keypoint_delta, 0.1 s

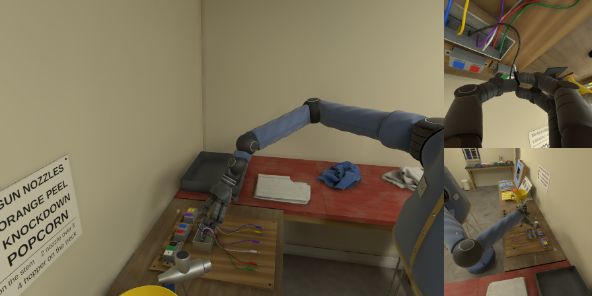R -63 704 1001, -49 78 -39, 42 -19 -89, 0, tips 0 -13 159, 15 9 161, -15 6 160. Base. Camera 842, 0 36 93, 100 -1 0

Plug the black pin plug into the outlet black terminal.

R459508499496487479501488482t500505497i500495498m500497498 B500500500
